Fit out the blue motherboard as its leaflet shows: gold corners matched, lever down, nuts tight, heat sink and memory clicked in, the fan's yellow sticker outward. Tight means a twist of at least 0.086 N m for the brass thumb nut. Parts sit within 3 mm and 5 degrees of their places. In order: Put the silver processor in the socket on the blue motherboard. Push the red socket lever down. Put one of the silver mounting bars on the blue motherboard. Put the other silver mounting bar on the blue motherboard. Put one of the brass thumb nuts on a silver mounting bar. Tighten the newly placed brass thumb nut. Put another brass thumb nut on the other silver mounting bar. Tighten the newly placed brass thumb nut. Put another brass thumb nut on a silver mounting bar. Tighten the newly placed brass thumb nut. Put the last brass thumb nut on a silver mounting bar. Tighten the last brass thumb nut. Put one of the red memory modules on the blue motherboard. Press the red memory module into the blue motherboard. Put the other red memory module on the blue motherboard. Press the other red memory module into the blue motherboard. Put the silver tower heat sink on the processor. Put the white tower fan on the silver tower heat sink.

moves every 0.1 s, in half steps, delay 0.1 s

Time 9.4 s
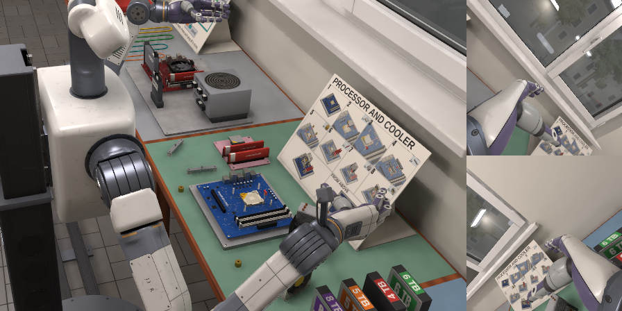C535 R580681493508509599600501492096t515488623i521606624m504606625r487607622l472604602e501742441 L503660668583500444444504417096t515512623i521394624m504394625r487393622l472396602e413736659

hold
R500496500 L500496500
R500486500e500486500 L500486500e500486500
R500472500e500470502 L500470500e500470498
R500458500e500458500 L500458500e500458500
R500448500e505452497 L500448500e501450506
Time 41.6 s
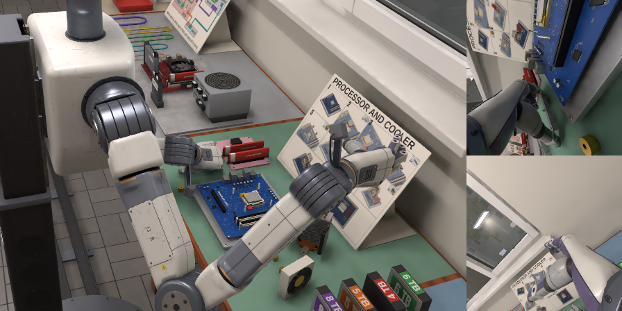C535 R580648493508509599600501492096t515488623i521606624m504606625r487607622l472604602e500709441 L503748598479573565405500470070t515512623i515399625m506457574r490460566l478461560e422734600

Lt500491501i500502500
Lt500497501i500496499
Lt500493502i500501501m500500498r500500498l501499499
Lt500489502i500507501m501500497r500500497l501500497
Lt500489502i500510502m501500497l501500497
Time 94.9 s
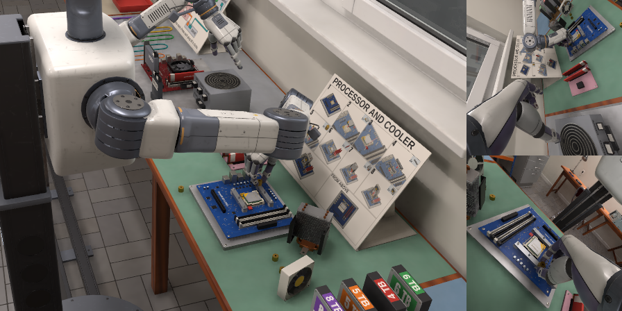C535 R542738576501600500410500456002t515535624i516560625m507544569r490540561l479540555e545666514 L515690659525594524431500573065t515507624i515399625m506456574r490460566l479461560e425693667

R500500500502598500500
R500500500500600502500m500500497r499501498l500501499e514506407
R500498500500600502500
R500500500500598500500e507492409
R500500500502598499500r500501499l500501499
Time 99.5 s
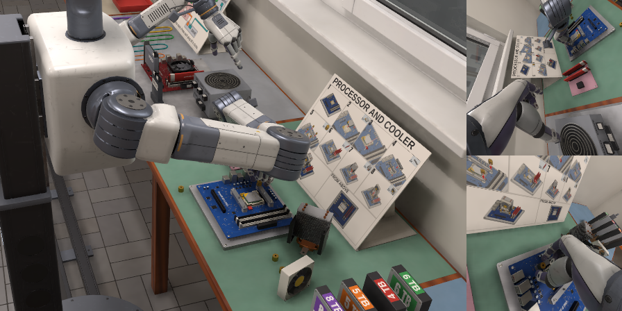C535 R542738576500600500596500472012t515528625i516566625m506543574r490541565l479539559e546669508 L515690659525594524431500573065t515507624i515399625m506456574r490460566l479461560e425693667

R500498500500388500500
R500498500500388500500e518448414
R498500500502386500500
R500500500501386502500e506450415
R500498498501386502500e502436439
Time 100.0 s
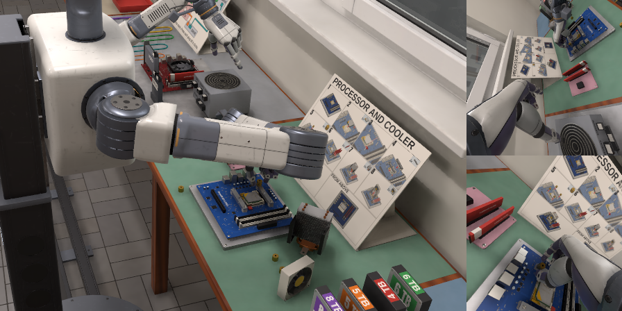C535 R542738576500600499580500560012t515528625i516566625m506543574r490540566l479539560e550656487 L515690659525594524431500573065t515507624i515399625m506456574r490460566l479461560e425693667

R500498500502394500500
R502498500502426500500
R501498502502460500500
R501498502501476502500
R502500500501478502500
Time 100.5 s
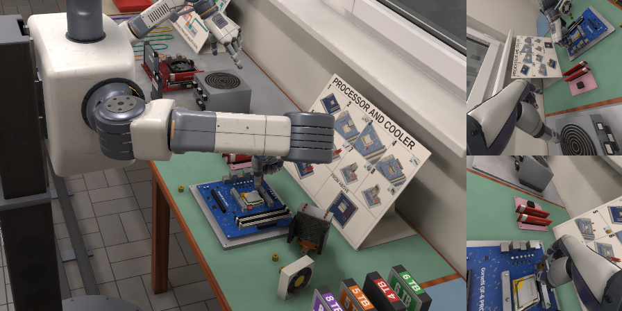C535 R541738576500600500524500597012t515528625i516566625m506543574r490540566l479539560e550643485 L515690659525594524431500573065t515507624i515399625m506456574r490460566l479461560e425693667

R502500499500478500500
R500500500500478500500
R500500500500478500500
R498500500500478500500e493458539
R496500499500476502500e489452547
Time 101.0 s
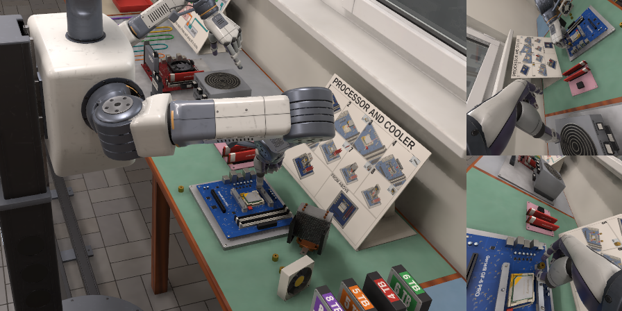C535 R542738575500600500504500600012t515528625i516566625m506543574r490540566l479539560e549633492 L515690659525594524431500573065t515507624i515399625m506456574r490460566l479461560e425693667

R501500502500478500500e490464543
R506502508501484496500e505520489
R503500503500482498500e516570432
R499500494500480502500
R501498494500480502500
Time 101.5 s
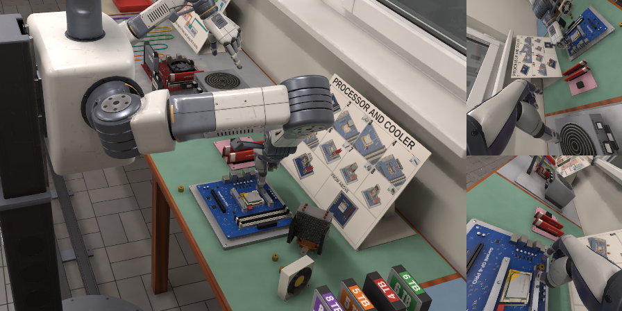C535 R542738576500600500486500599012t515528625i516566625m506543574r490540566l479539560e550640488 L515691660525594524431500573065t515507624i515399625m506456574r490460566l479461560e425693667

R500500500500480500500
R500500502500480500500e502550476
R500500500500482500500
R500500498500482500500e499538487
R500500500500482500500
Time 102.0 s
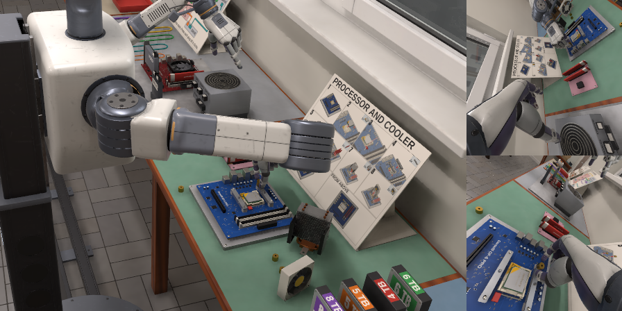C535 R542738576500600500469500595012t515528625i516566625m506543574r490540566l479539560e550651482 L515690659525594524431500573065t515507624i515399625m506456574r490460566l479461560e425693667

R500500500500482500500e498532491
R500500500500482500500
R500502500500478500500e497534497
R501500502500450500500e493562511
R500500500500414500500
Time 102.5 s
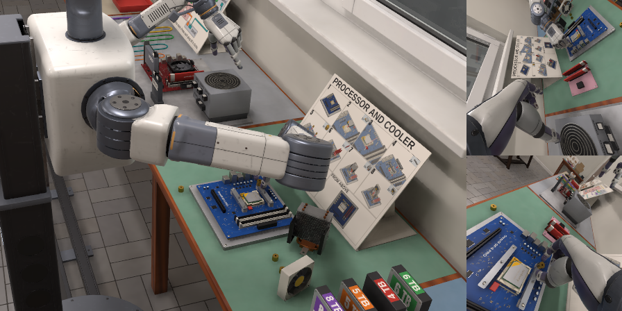C535 R542738575500600500451501587012t515528625i516566625m506543574r490540566l479539560e549661482 L515690659525594524431500573065t515507624i515399625m506456574r490460566l479461560e425693667

R500502500500392500500
R500500502500386500500
R498500501500384500500
R498500501500384500500e487492610
R500500500498386500500
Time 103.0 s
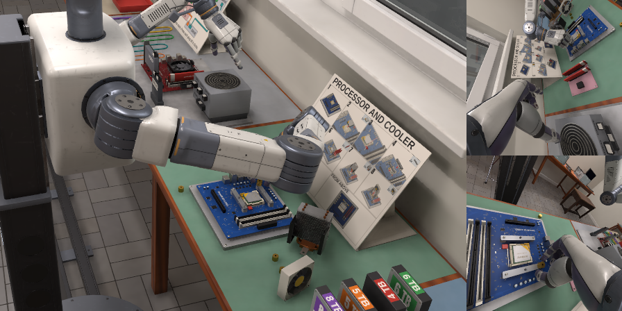C535 R541738575500600501400500498012t515528625i516566625m506543574r490540566l479539560e547668505 L515690659525594524431500573065t515507624i515399625m506456574r490460566l479461560e425693667

R502498500499386498500e480476604
R501500502499402498500
R502498500499422498500
R500500498499442498500e489486537
R502500499499458498500
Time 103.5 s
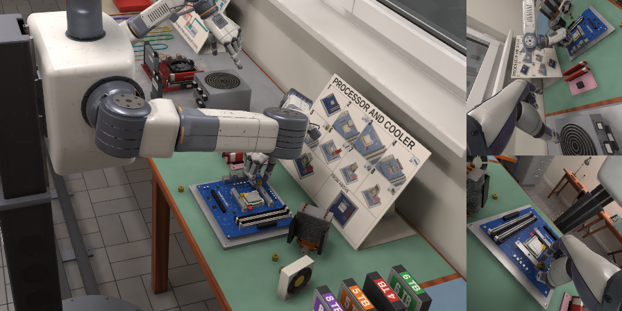C535 R541738575499600501428500430012t515528625i516566625m506543574r490540566l479539560e543664522 L515690660525594524431500573065t515507624i515399625m506456574r490460566l479461560e425693667

R502502499499476498500
hold
R500500500
hold
R500500500500500500500
hold
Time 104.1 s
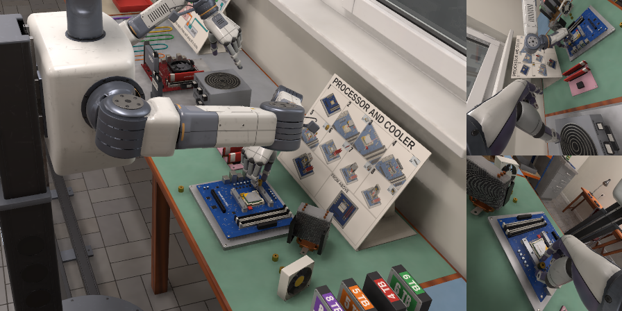C535 R542738575500600500440500420012t515528625i516566625m506543574r490540566l479539560e542663524 L515690659525594524431500573065t515507624i515399625m506456574r490460566l479461560e425693667

hold
Rt500506500i500497501
hold
Rt500506500i500495500
Rt500505500i500493500
Rt500500499i501493500
Ri501493500
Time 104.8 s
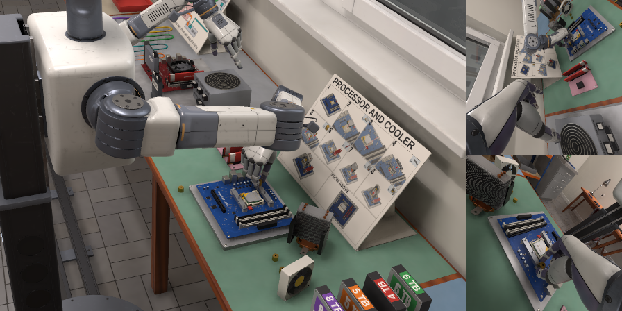C535 R542738575500600500440500420003t515534625i516560626m506543574r490540566l479539560e542663524 L515690659525594524431500573065t515507624i515399625m506456574r490460566l479461560e425693667

Rt500506498i501495498m500500499l500500499
Rt501511498i501492497m500500497r500500497l501500497
R500500500500508500500t501511498i501493497
R500500500500528500500m500500497r500500497
R500500500500552500500t501509498i501492497m500500497r500500497l501500497
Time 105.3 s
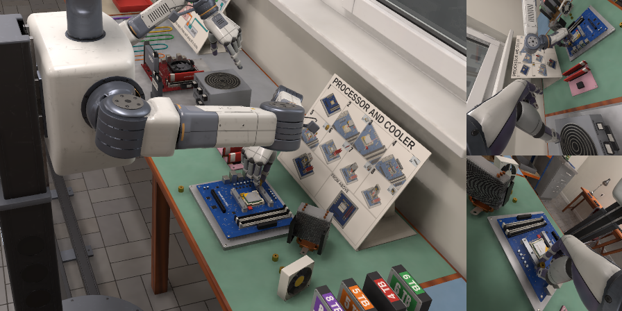C535 R542738575500600500436500423002t515535625i516559626m506544572r490540563l479539557e543664522 L515690660525594524431500573065t515507624i515399625m506456574r490460566l479461560e425693667

R500500500500576500500m500500497e514508456
R500500500500592500500m500500497r500500497
R500500500500598500500m500500497r500501498l500501498e520508423
R500500498502598500500
R500500500502600500500m500500497r500501498e516502405
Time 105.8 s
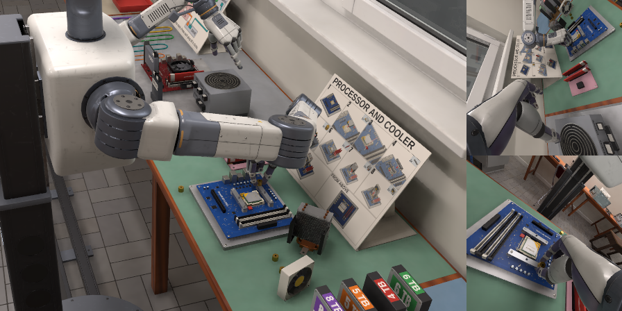C535 R542738575501600499401501487002t515535625i516559626m506544567r491540559l479540554e547667506 L515690659525594524431500573065t515507624i515399625m506456574r490460566l479461560e425693667

R500500500502598500500
R500500500502600500500m500501498r499501499l500501499e508492405
R500500500502600500500
R500498500502600500500
R500498500502590500500e502462441
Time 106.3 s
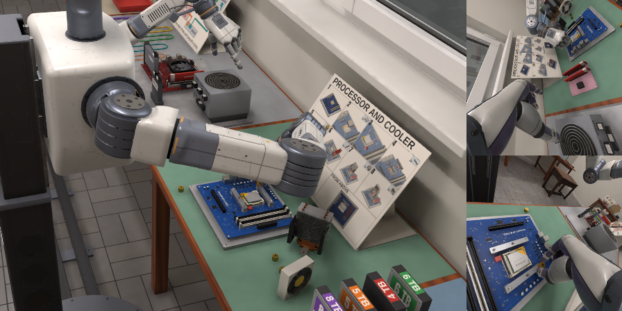C535 R542738575501600499435501576002t515535625i516559626m506545564r490541558l479541552e549664483 L515690659525594524431500573065t515507624i515399625m506456574r490460566l479461560e425693667

R500498500502574500500e504444466
R500500500500558500500
R502500500500552500500
R502500500500550500500e504436517 Le500500500
R500500500501546502500
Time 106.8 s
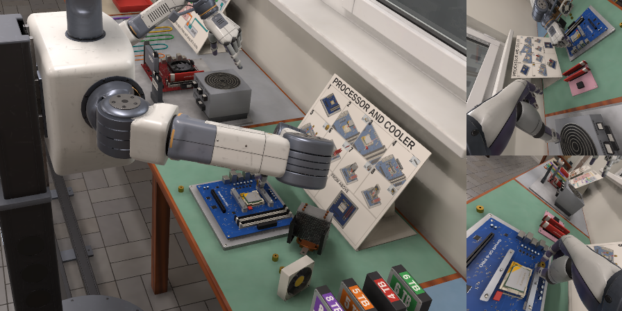C535 R542738575501600500481501598002t515535625i516560626m506545564r490541558l479541552e550650481 L515690659525594524431500573065t515507624i515399625m506456574r490460566l479461560e425693667

R498500500500544502500
R498500500500544500500
R500500500500546500500
R500500500500562500500t503508497r500501499e494562482
R500500500500584500500
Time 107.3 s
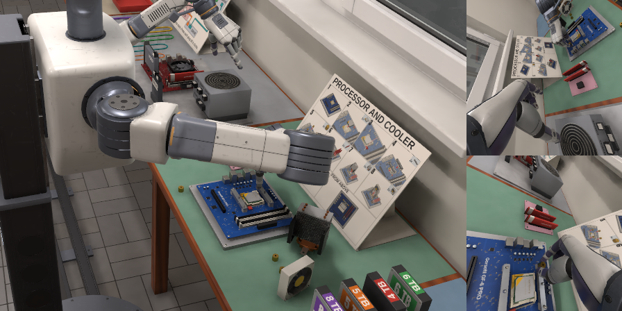C535 R542738575500600500522500598002t514535625i516560626m506545564r490541558l478541552e549656477 L515690659525594524431500573065t515507624i515399625m506456574r490460566l479461560e425693667

R502500500500598498500
R502500500500600500500e494562544
R500500500500600500500
R500500502498602500500e493546581
R500500502498602500500
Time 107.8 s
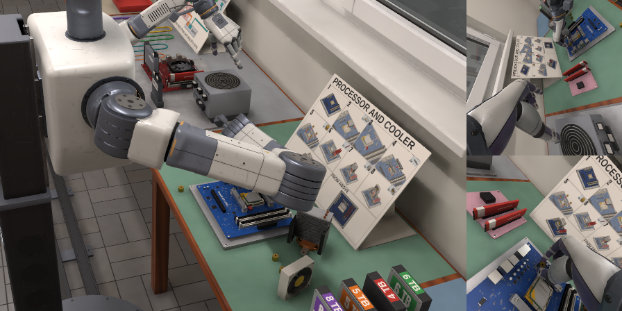C535 R542738575499600501592500538002t516535624i516559626m506545564r490542557l479541552e547672488 L515690659525594524431500573065t515507624i515399625m506456574r490460566l479461560e425693667

R500500500496600499500
R500500500496598499500e476542583
R500500500498598501500e484508585
R500500500498586501500e493482574
R500498500496568499500e496474559
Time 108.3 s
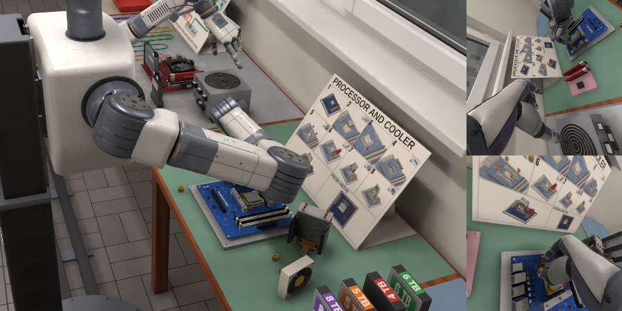C535 R542738575500600501592501461003t515534624i516559626m506545564r490542557l479541552e543678508 L515690659525594524431500573065t515507624i515399625m506456574r490460566l479461560e425693667

R500498500496540499500
R500498500498516501500e498490516
R500500498500504502500
hold
Rt502507498i501494498
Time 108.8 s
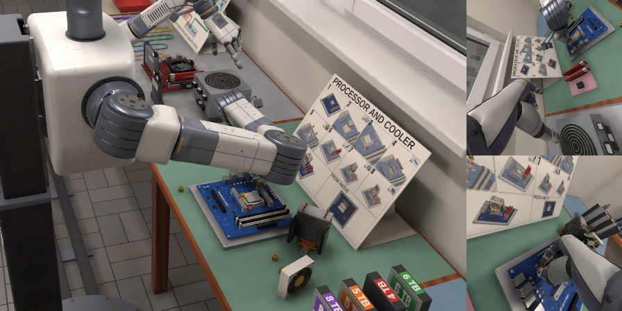C535 R542738575500600500580500440003t515534624i516559626m506545564r490542557l479541552e543676513 L515690659525594524431500573065t515507624i515399625m506456574r490460566l479461560e425693667

Rt500503499i500497499
Rt500499500i500501500
Rt500497500i500503500
Rt500496500i500505500
Rt500494500i499506500m500500502r500499502l500499502
Rt500496500m500497504r500499504l500499504
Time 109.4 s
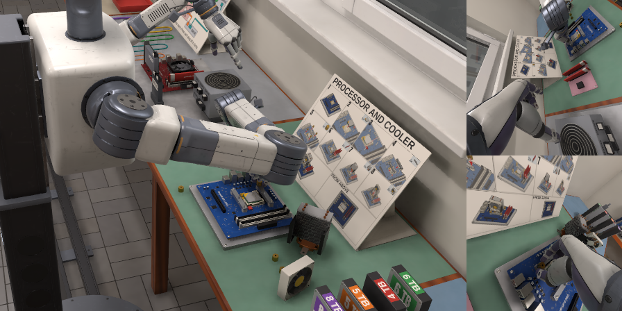C535 R542738575500600500580500440012t515528625i515565626m506545565r490541558l478540553e543676513 L515690659525594524431500573065t515507624i515399625m506456574r490460566l479461560e425693667

Rt500498500m500498505l500499503
R498500500500498500500m500500503
R500500500500480500500m500500502r500500502l500500502
R500500500500454500500i500499500m500500502
R500500500500424500500m500500502r500500502e522462458
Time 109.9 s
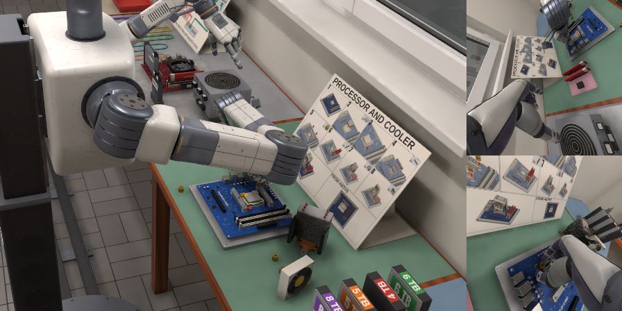C535 R542738575500600500588500453012t515527624i515567626m507543570r490541562l478540557e544674510 L515690659525594524431500573065t515507624i515399625m506456574r490460566l479461560e425693667

R500498500500402500500m500500502r500500502l501500502
R500498500500390500500m500500502r500500502e524448425
R500498500502386500500m500500502r500500502e521444412
R500500500502384500500m500500502l500499501
R498500500502388500500m500501502r500499501e507448417
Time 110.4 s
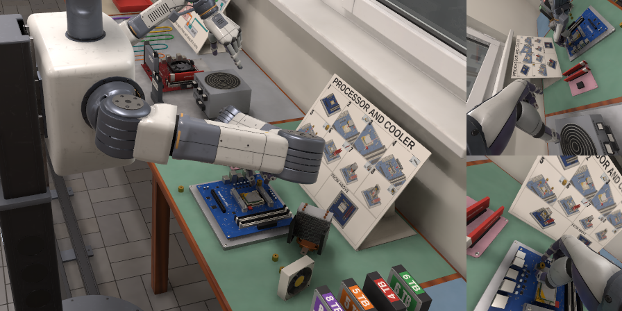C535 R542738575500600499584500555012t515527624i515566626m507543573r490541565l479539559e550661491 L515690659525594524431500573065t515507624i515399625m506456574r490460566l479461560e425693667

R500498500502386500500r500499501
R500498500501386502500
R500500500501406502500e500426492
R502498500502432500500
R501498502502446500500
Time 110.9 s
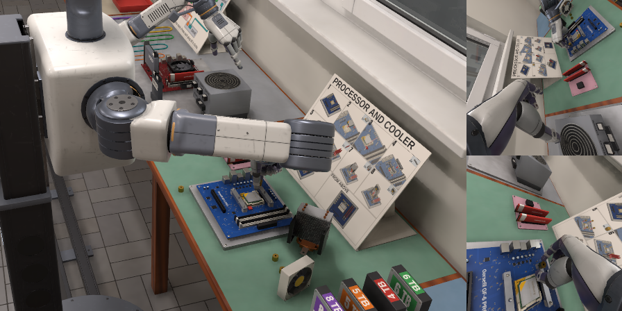C535 R541738575500600499517501599012t515527624i515566626m507543574r490540566l478539560e550644484 L515690659525594524431500573065t515507624i515399625m506456574r490460566l479461560e425693667

R498500501501450502500
R500498500502458500500
R506496501500478500500
R504498501500492500500
hold
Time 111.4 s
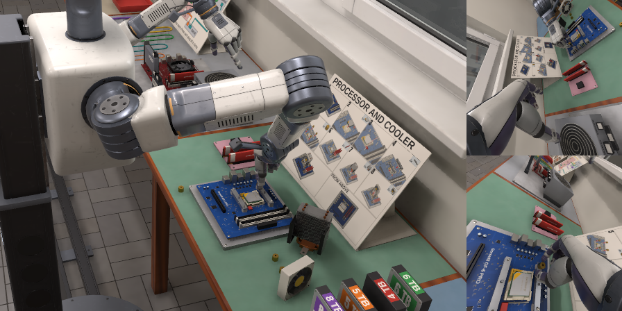C535 R542738575500600500492500600012t515527624i515566626m507543574r490540566l478539560e546626500 L515690660525594524431500573065t515507624i515399625m506456574r490460566l479461560e425693667

hold
hold
hold
hold
Rt500503500i500497500
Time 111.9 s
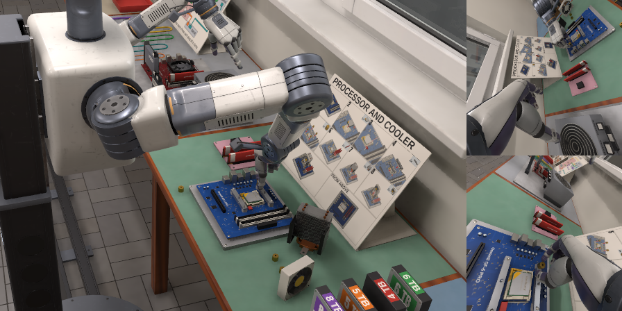C535 R542738575500600500492500600012t515527624i515566626m507543574r490540566l478539560e546627500 L515690659525594524431500573065t515507624i515399625m506456574r490460566l479461560e425693667

Rt500505500i500494500
Rt500505500i501494500
Rt500505500i501493500
Rt500505500i501497500
Rt500505500i500499499
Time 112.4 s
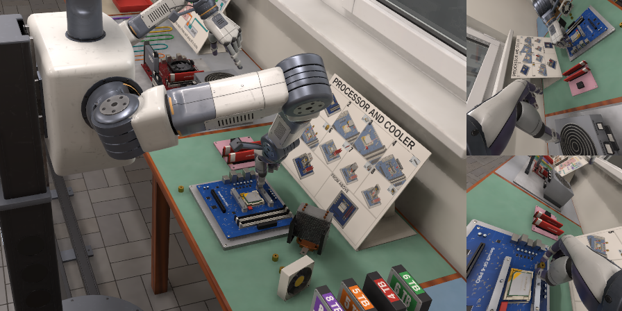C535 R542738575500600500492500600004t515533625i516560626m507543574r490540566l478539560e546627500 L515690659525594524431500573065t515507624i515399625m506456574r490460566l479461560e425693667

Rt500503499i500494498
Rt500507497i501489497m500500497r500500497l501501498
Rt501506497
R498502501500514500500t501507498m500500497r500500497l501500497
R498500501500536500500m500500497r500500497l500500498
R499500496500560502500i501493498m500500497r500500497l500500498e517640383
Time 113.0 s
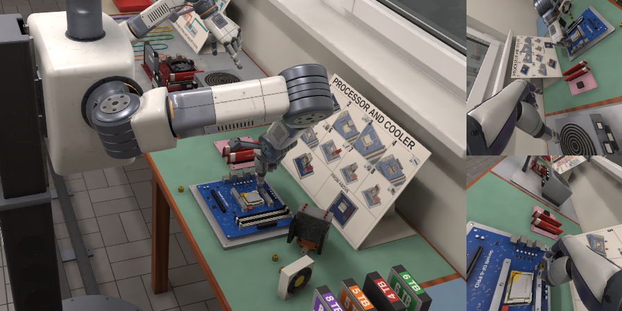C535 R541738576500600500509500600003t513533624i516557626m507544570r490540562l479539556e549637489 L515690659525594524431500573065t515507624i515399625m506456574r490460566l479461560e425693667

R503500495500584500500t503509498i501494498m500500497r500500497l500500498e503630425 Le500500500
R504500499500598498500
R504500501500604498500i502490497m500500497r500501498l500501498e496580516
R502500499500606500500
R500500498500606500500e496550569
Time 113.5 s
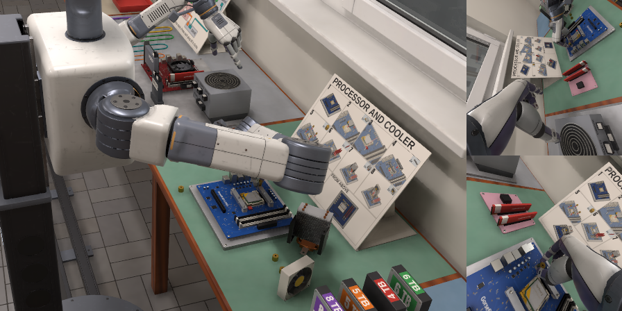C535 R542738575499600500576500564002t515534624i516559626m507544566r490541559l478540554e549662484 L515690659525594524431500573065t515507624i515399625m506456574r490460566l479461560e425693667

R500500500500606500500m500501498r500501499l500501498
R500500500499604498500
R500500500498604500500e480548586
R498500500498604500500r499501499e480530584
R498500500498594500500e481518574
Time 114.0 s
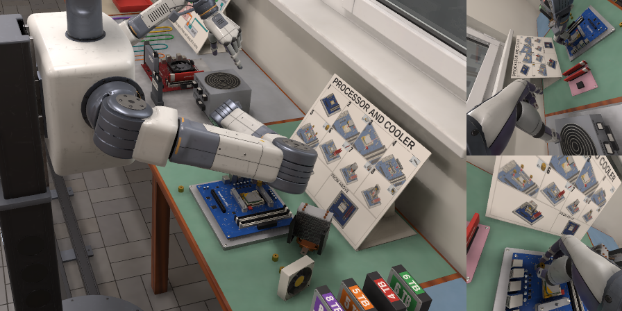C535 R542738575500600501597500475003t516533625i517558626m507545564r490542558l478541552e546674505 L515690659525594524431500573065t515507624i515399625m506456574r490460566l479461560e425693667

R498500500498576500500e485508556
R498500500498548500500
R500500500500522500500
hold
hold
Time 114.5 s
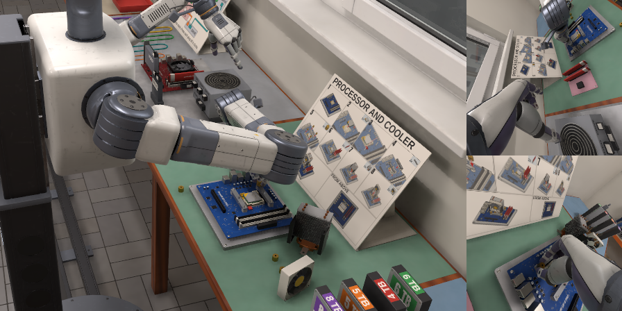C535 R542738575501600501580500440003t516533625i517558626m507545564r490542557l478541552e543676513 L515690659525594524431500573065t515507624i515399625m506456574r490460566l479461560e425693667

Rt500506498i500494498
Rt500502499i500498499
Rt500499500i500501500
Rt500497500i500503500
Rt500495500i500505500
Rt500493500i499508499m500500502r500499504l500500502
Rt500497500i499506499m500497505l500499503
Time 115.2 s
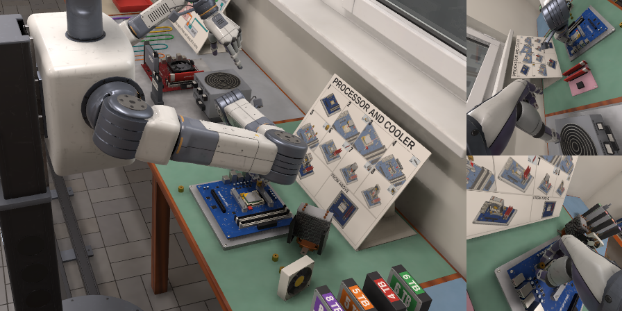C535 R542738575500600501580500440011t515528624i516564626m507545565r490542558l478541552e543676513 L515690659525594524431500573065t515507624i515399625m506456574r490460566l479461560e425693667

Ri499502500m500498505
R500500500500496500500m499500503r500500502l501497504
R500500500500474500500t500501500m499500502r500500502l501498503e509482490
R500500500500448500500m500499503l501499503
R500498500500420500500m500499503r500500502
